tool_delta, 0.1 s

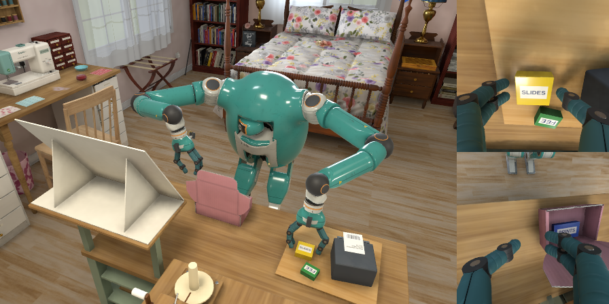R -142 746 1082, 24 96 -12, 88 -27 -40, 37, tips 0 -28 145, 12 26 147, -12 26 147. L 263 848 784, -7 99 -16, 91 0 -41, 72, tips 0 45 146, 12 -44 147, -12 -44 147. Base. Camera 884, 0 52 85, 100 -1 0

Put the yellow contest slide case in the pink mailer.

R500500500t500500500i500500500m500500500 L501500508500500500500t500499500i500499500m500500500 B500500500
